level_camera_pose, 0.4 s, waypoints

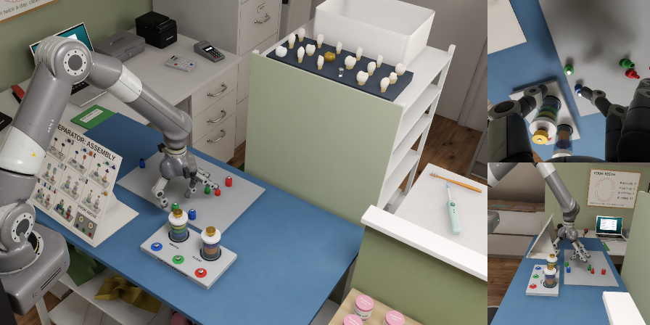R -157 1180 1272, 0 100 -1, 82 0 57, 61, tips 0 -51 176, 30 123 158, 0 32 178, -30 119 162. Base. Camera 1274, 3 63 78, 100 -4 0
R461795568500600499582500557061t500500500i500500500m500500500r500500500 B500500500

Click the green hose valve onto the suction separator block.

R457798573500600500570500572038t500519500i500501499m500495500r500505495
